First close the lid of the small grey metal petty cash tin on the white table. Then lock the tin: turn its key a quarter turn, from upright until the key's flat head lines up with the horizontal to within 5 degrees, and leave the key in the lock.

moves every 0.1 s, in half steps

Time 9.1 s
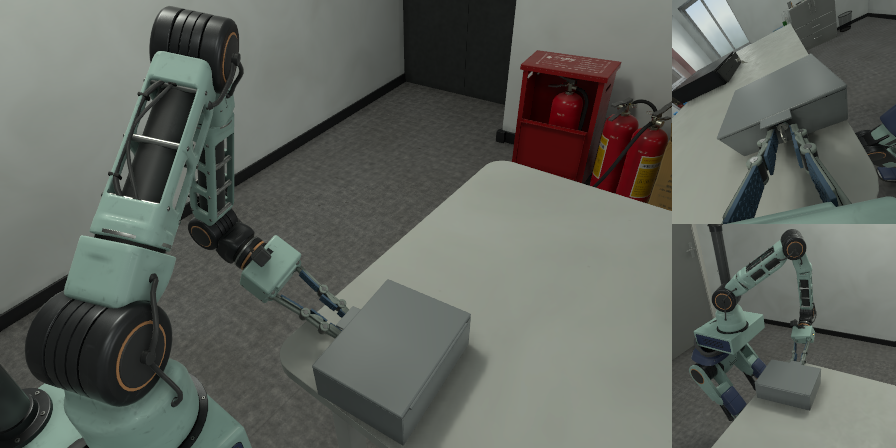C537 R487669399576549457443517420024e454550409

R505502497
hold
hold
hold
R500500500500500500476
hold
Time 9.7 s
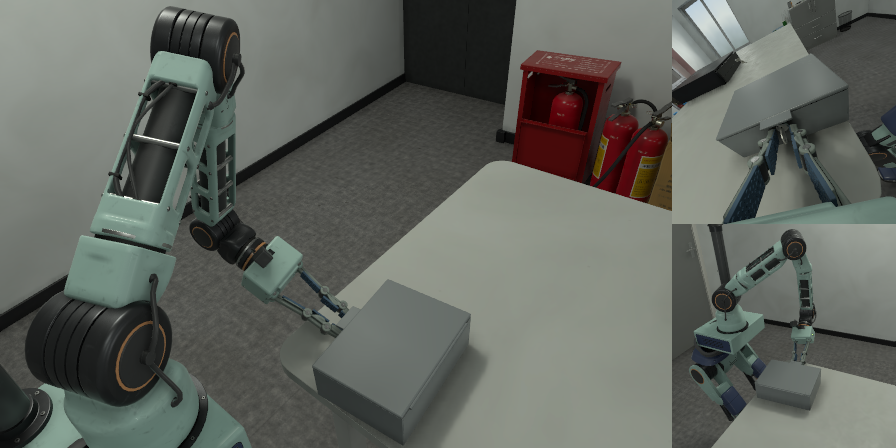C537 R488669399576550457443517420017e455550409

hold
hold
hold
hold
hold
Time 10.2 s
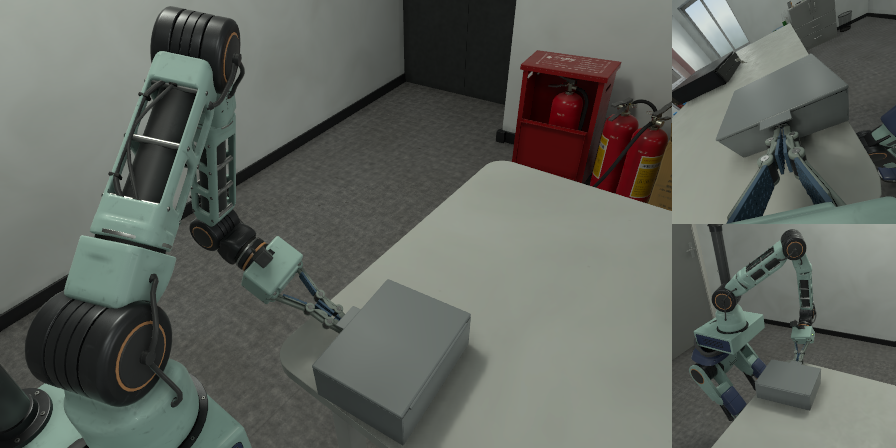C537 R488669399576550457443517420001e455550409

hold
R500500500504500495500
R500500500512500492500
R500500500523500484500
R499500498536500474500
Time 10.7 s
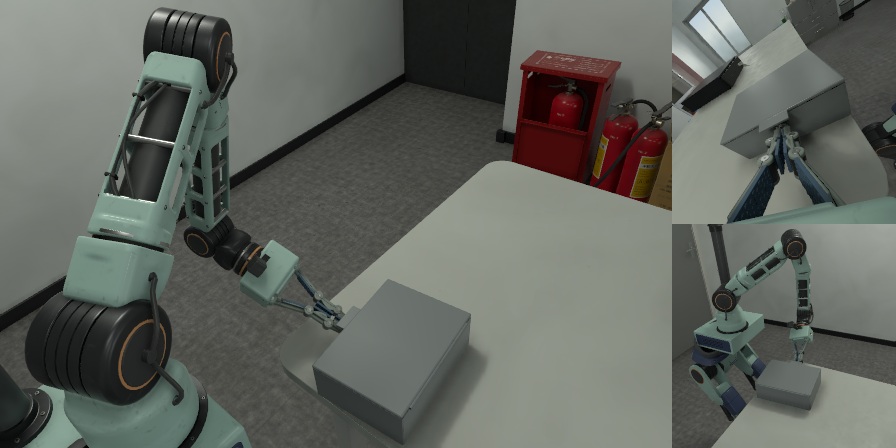C537 R488669398580547463445533423000e452550410

R499500498543500469500
R499500498546500467500
R499500498546502467500
R497500499546502467500e459542530
R497498499550504470500
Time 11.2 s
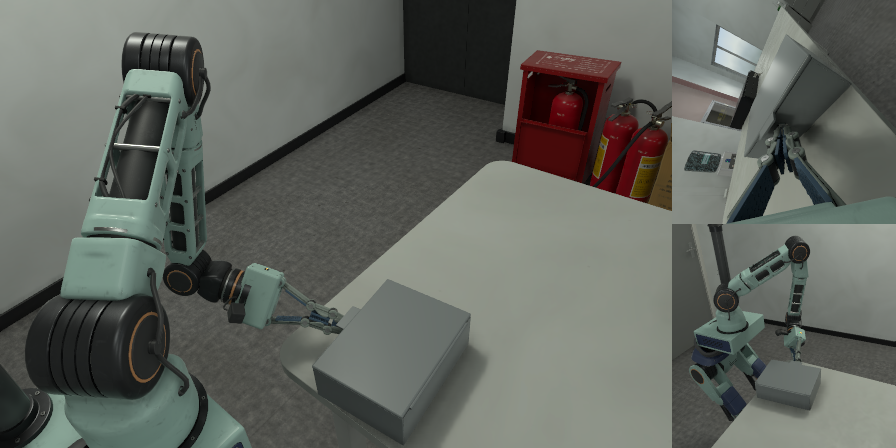C537 R487669398592533481462576448000e440558418

R499496498552508475500
R500494500555510480500
R499496498554510483500
R499496498556508482500
R496498497552504480500
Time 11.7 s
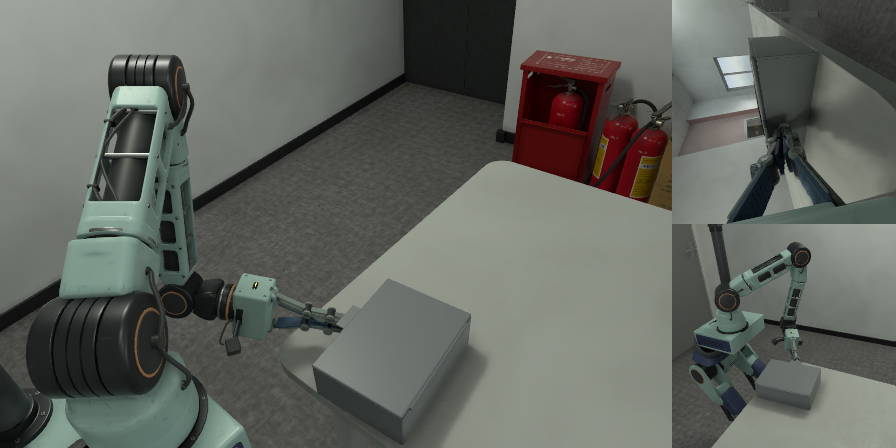C537 R487668398597522489478597495001e431565421

R496500497544502481500e474540516
R497502499533502485500
hold
R500502500499500507500
R500500500493500513500
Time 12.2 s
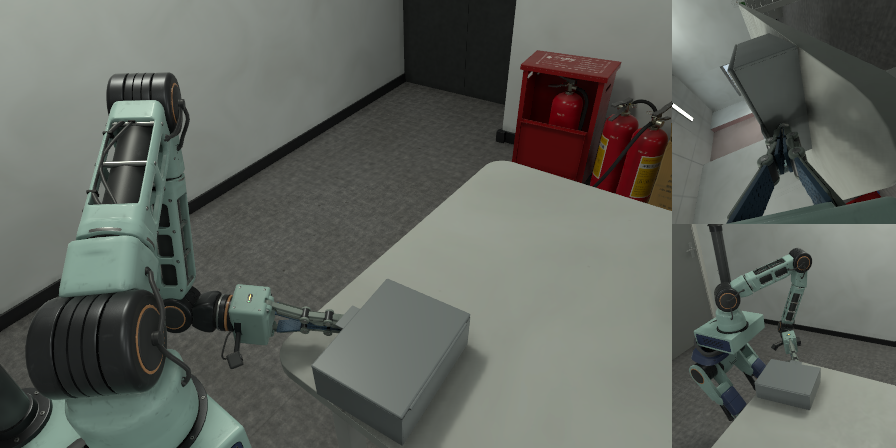C537 R487668398599515492486599510001e426573424

hold
hold
R500502500502500504510
hold
hold
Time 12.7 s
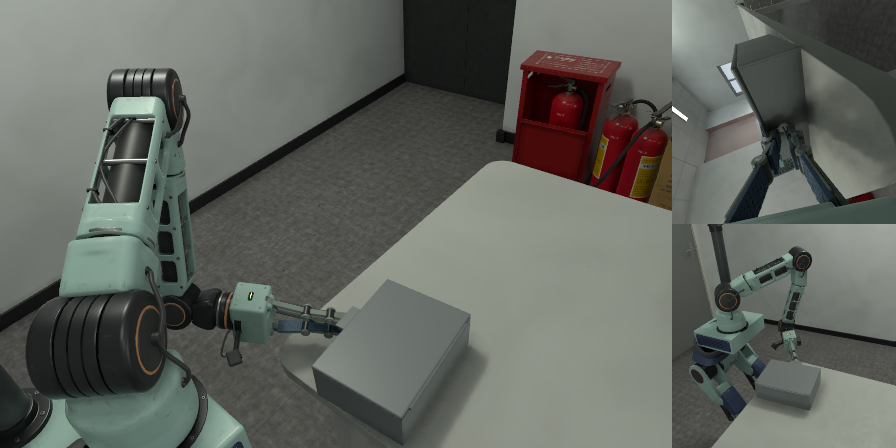C537 R487668398598517492484598509016e427571424

R500498500
hold
R495500503
R485500506
R471502508
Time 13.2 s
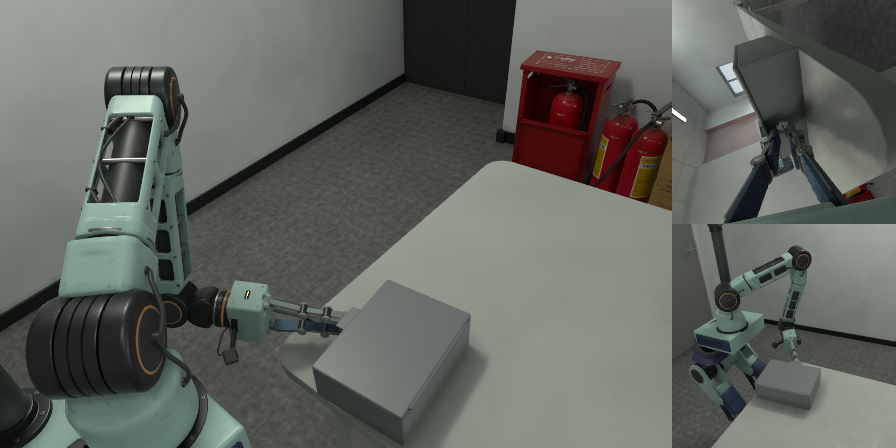C537 R485668398598518491483598509016e427570423

R460500514501500502500
R454492515501500515500
R454484515503500528500
R460470514503500537500
R466460513502500544500
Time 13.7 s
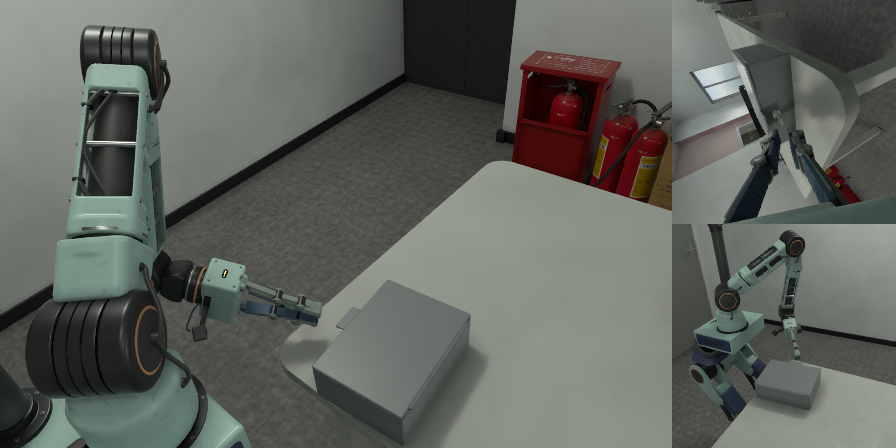C537 R473664403592539492462592511016e427554416

R475446508503500546500
R481440507504502543500
R489450506502500530500
R495464503503500519500
R498482501
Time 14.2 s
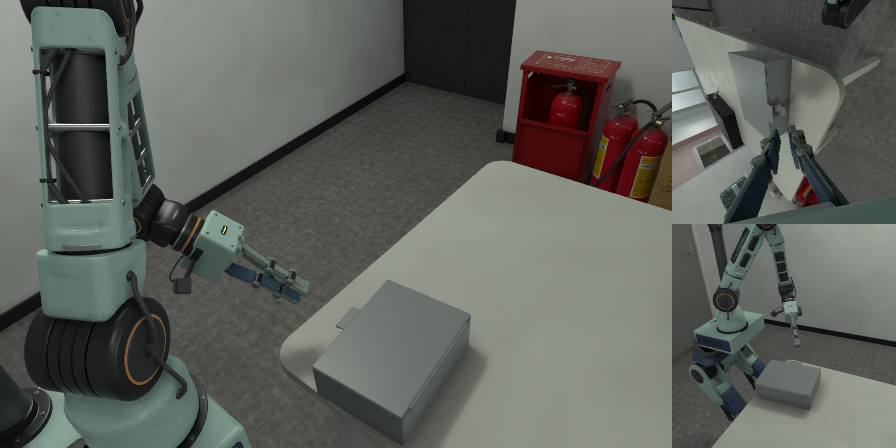C537 R469651404576564494437576514016e437524386

hold
R501500502498500501500
hold
R500500500
hold
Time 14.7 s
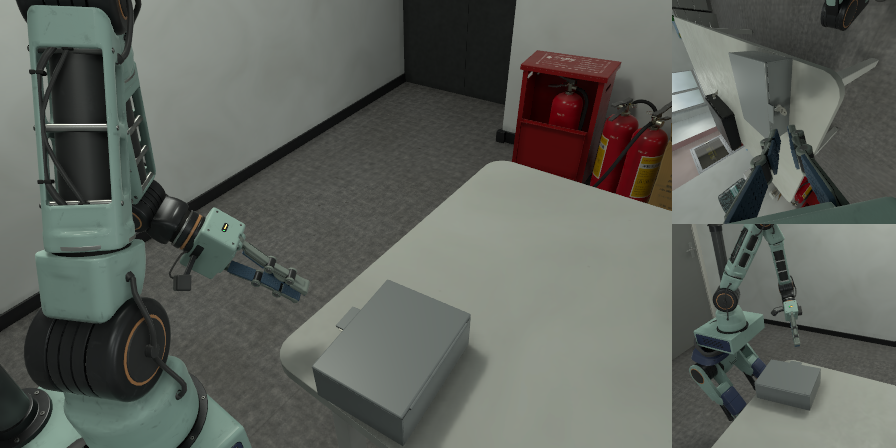C537 R469651404576565493436576513016e437523384

hold
hold
hold
hold
hold
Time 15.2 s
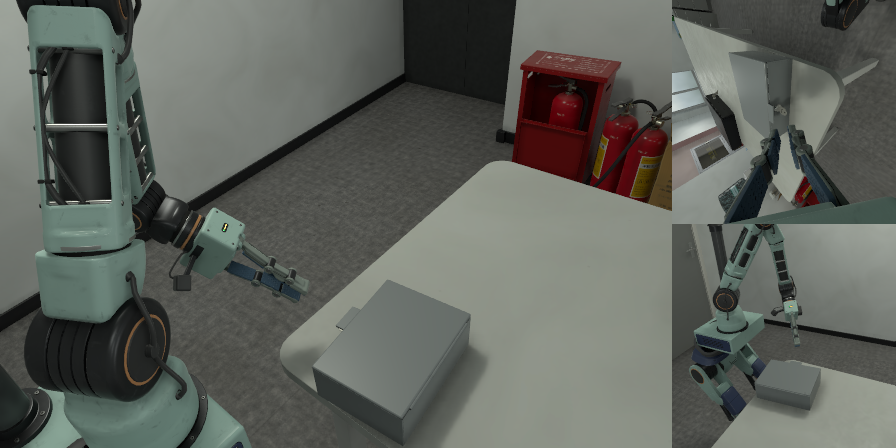C537 R469651404576565493436576513016e437523385

hold
hold
hold
hold
hold
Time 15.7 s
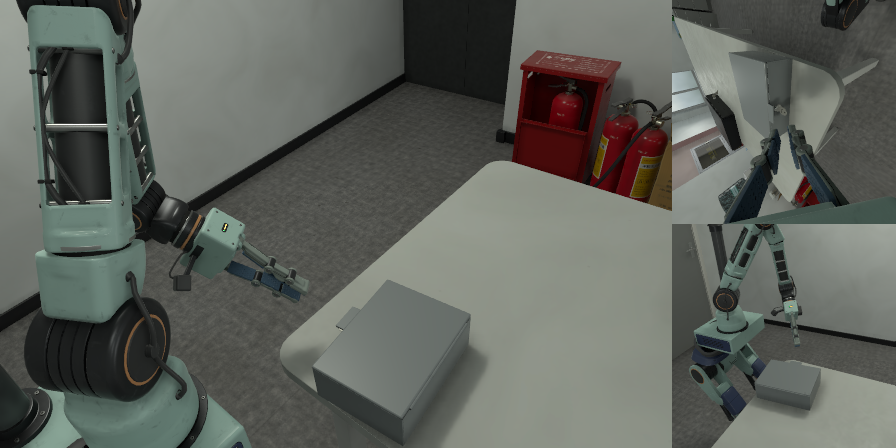C537 R469651404576565493436576513016e437523385

done
